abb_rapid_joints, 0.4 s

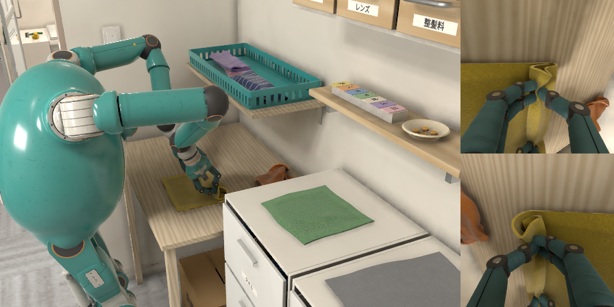R joints 96 32 -115 112 42 -58 -57, 425 -44 31, 46 6 -89, -89 0 -46, 0, tips 0 -4 142, 12 1 143, -12 8 146. L joints 98 41 -122 117 -144 52 124, 430 111 31, 45 -6 -89, 89 0 45, 0, tips 0 9 144, 12 -8 145, -12 -8 145. Torso joints 485. Base. Camera -68 -1414 868, 34 83 -43, 92 -39 -3
T_ROB_R: MoveAbsJ [96.2,31.9,-115.1,112.1,41.9,-58.4,-56.9], vmax, fine, tool0;
T_ROB_R: g_MoveTo 0.0;
T_ROB_R: Set_thumb [0.0,-4.4,142.4];
T_ROB_R: Set_index [11.5,0.6,142.7];
T_ROB_R: Set_middle [-11.5,7.6,145.7];
T_ROB_L: MoveAbsJ [97.8,41.2,-121.8,117.1,-143.9,52.5,124.0], vmax, fine, tool0;
T_ROB_L: g_MoveTo 0.0;
T_ROB_L: Set_thumb [0.0,8.7,143.9];
T_ROB_L: Set_index [11.5,-8.0,145.0];
T_ROB_L: Set_middle [-11.5,-8.0,144.8];
Set_torso [484.9];
Set_base [0.0,0.0,0.0];

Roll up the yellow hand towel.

T_ROB_R: MoveAbsJ [96.4,32.0,-115.1,111.3,42.7,-57.6,-57.8], vmax, fine, tool0;
T_ROB_R: Set_thumb [0.0,5.1,137.5];
T_ROB_R: Set_index [11.5,-2.4,141.9];
T_ROB_R: Set_middle [-11.5,-3.5,140.6];
T_ROB_L: MoveAbsJ [98.1,41.2,-121.7,116.2,-142.6,51.4,123.0], vmax, fine, tool0;
T_ROB_L: Set_thumb [0.0,-2.8,138.4];
T_ROB_L: Set_index [11.5,1.0,141.1];
T_ROB_L: Set_middle [-11.5,-0.1,141.9];
Set_base [-0.2,-0.1,0.0];
